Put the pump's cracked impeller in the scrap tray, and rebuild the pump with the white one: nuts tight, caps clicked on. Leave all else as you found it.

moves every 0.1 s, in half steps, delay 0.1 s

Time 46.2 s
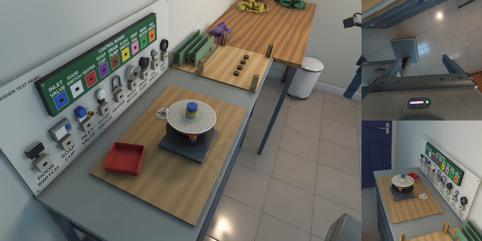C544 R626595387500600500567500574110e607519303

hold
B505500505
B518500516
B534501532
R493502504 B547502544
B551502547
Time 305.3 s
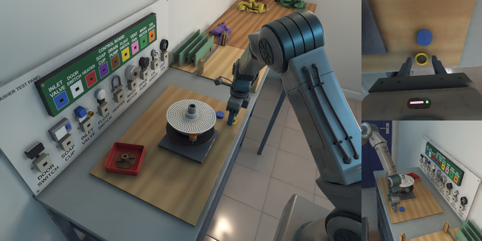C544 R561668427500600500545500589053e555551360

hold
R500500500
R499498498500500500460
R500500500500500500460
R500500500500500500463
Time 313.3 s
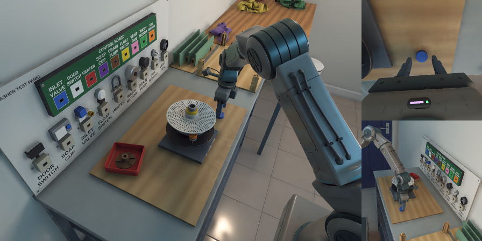C544 R550663436500600500545500589053e551556362

hold
hold
R500510500
R500522500
R500528500
R500526500
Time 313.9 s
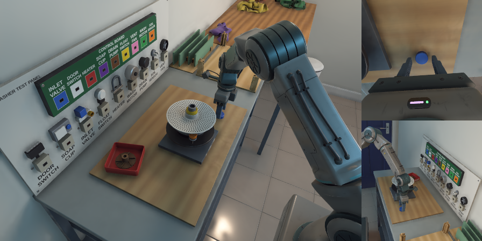C544 R550667436500600500545500589053e551558363

R500516500
hold
hold
R499500498500500500460
R499500498500500500460
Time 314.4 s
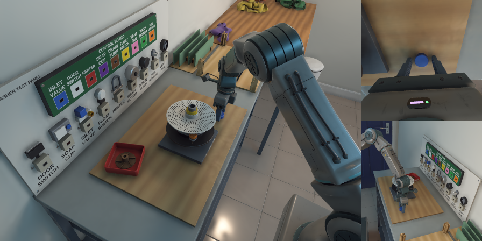C544 R550669436500600500545500589050e551559364

R500500500500500500465
hold
R500500500
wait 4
R500490500
R499478498
R494454494
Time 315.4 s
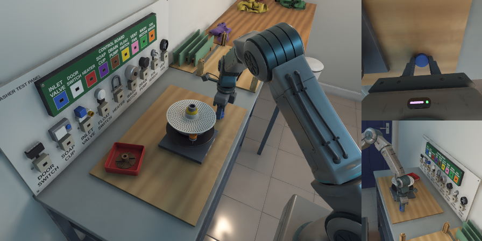C544 R550668436500600500545500589035e551559364

R487432487
R476414475e494452454
R468410466e492450443
R459410460
R459414455
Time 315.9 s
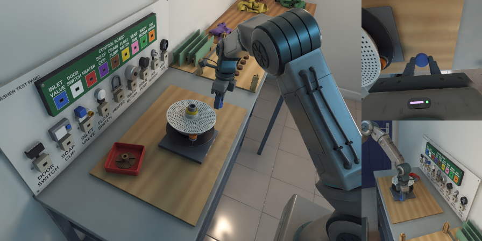C544 R544649430500600500545500589035e550549354

R453420450
R447428444
R441440438
R438448433
R434456431
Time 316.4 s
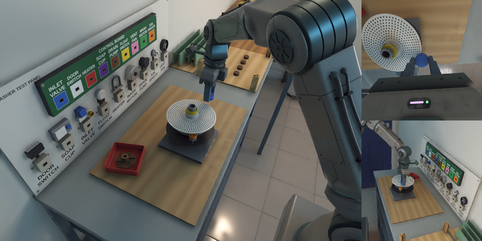C544 R530630415500600500545500589035e550538338

R436466434
R449486447e489490462
R464506464
R481516481
R494514494
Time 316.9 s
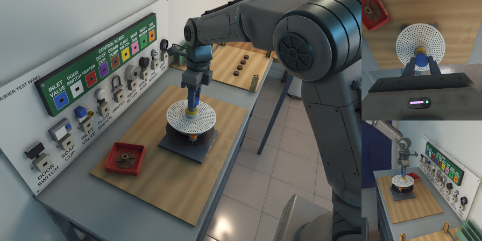C544 R517625402500600500545500589035e549533327

hold
hold
hold
R500502500
R500506500
R500508500
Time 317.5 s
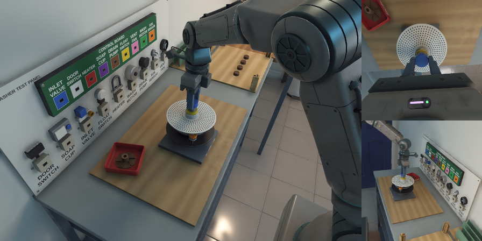C544 R517627401500600500545500589035e548534327

R500510500
R500510500
R500510500
R500506500
hold
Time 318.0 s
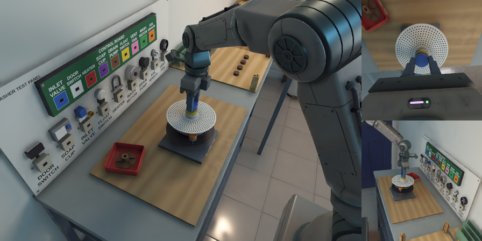C544 R517629401500600500545500589035e547534327

hold
R500502500
R500504500
R500508500
R500510500
R500512500
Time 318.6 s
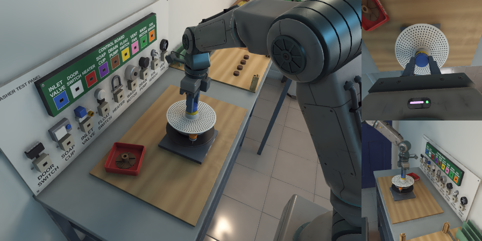C544 R516630401500600500545500589035e547534327

R500516500
R500520500
R500524500
R500526500
R500530500
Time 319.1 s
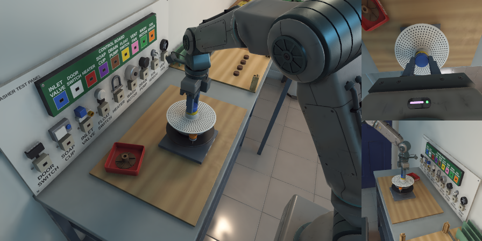C544 R517630401500600500545500589035e547535328

R498502501
hold
R498502501500500500500
hold
hold
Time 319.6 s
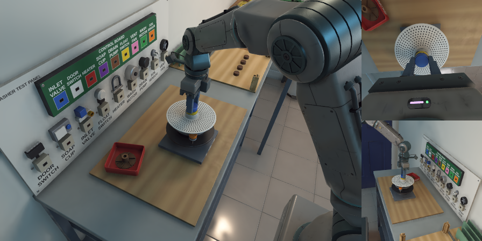C544 R517631401500600500545500589035e547535328

hold
R500500500500500500500
hold
hold
hold
R500500500500500500516
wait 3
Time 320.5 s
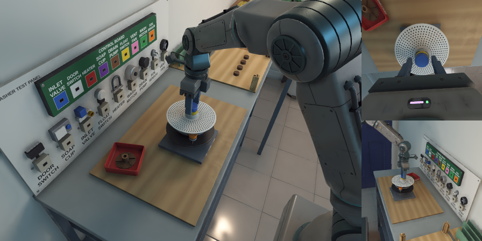C544 R516631401500600500545500589051e547534328

R500496500
R500480500
R502460499500500500507
R509436496
R518420491500500500522
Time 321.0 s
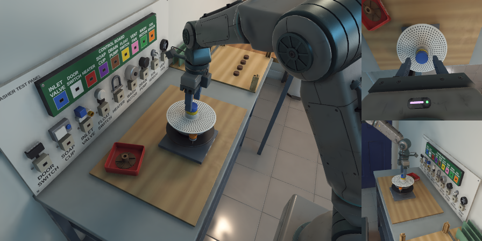C544 R517625401500600500545500589058e549533327

R531418485
R540428481500500500510
R536446482
R523464487
R511484495
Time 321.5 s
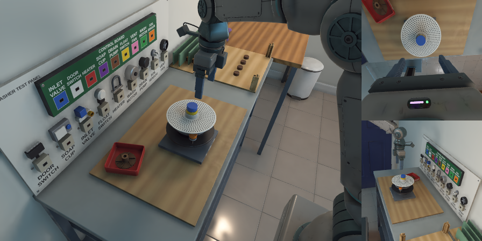C544 R525607397500600500545500589090e559526320

R503496501
hold
hold
hold
hold
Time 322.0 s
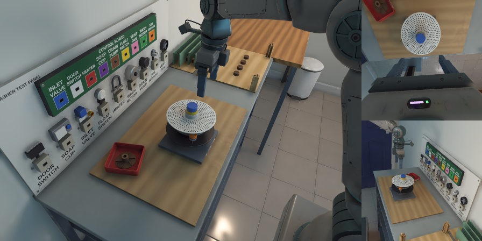C544 R526605397500600500545500589090e561525319

hold
hold
hold
hold
hold
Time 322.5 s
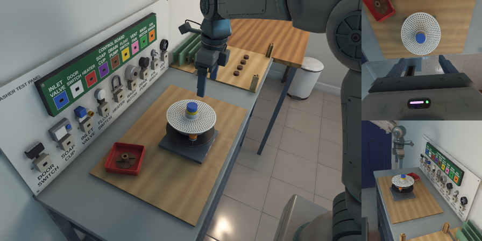C544 R525606397500600500545500589090e561525319

done
